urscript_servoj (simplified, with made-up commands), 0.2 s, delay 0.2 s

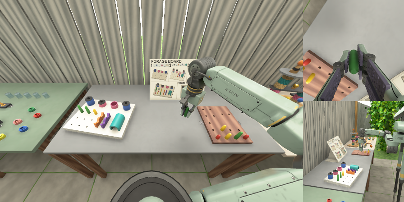R joints 87 104 -75 116 -71 97 -101, 598 -182 140, 0 0 -100, 73 69 0, 15. Torso joints 617. Base. Head 0 42. Camera 239 0 552, 74 0 -67, 0 -100 0
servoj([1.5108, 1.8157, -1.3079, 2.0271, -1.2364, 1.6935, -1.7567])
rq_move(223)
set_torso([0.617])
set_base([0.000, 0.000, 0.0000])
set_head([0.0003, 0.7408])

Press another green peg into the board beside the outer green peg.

servoj([1.3152, 1.8707, -1.3000, 2.1001, -1.1765, 1.6456, -1.5077])
rq_move(255)
set_base([0.000, 0.000, -0.0002])
set_head([0.0025, 0.7407])
